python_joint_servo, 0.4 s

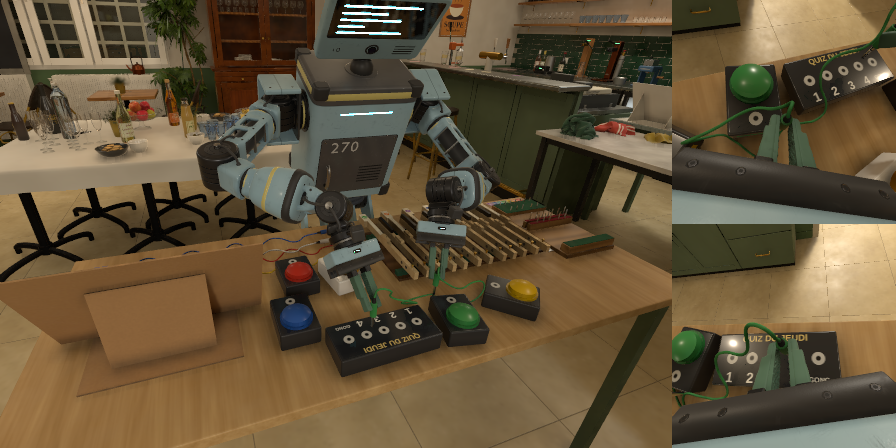R joints 98 41 -87 89 47 -51 50, 677 -203 122, 67 15 -73, 22 -98 -1, 12. L joints 75 16 -61 92 33 -70 32, 605 -1 100, 56 -33 -76, -51 -86 0, 13. Torso joints 444. Base. Camera 1194 -468 602, -83 30 -47, 33 94 2
right.servo_j([1.707, 0.707, -1.518, 1.558, 0.829, -0.884, 0.869])
right.gripper.move(0.012)
left.servo_j([1.314, 0.287, -1.062, 1.601, 0.580, -1.214, 0.552])
left.gripper.move(0.013)
torso.move(0.444)
base.move(0.000, 0.000, 0.000)

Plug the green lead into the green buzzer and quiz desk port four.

right.gripper.move(0.000)
left.servo_j([1.342, 0.304, -1.036, 1.589, 0.627, -1.222, 0.514])
left.gripper.move(0.000)
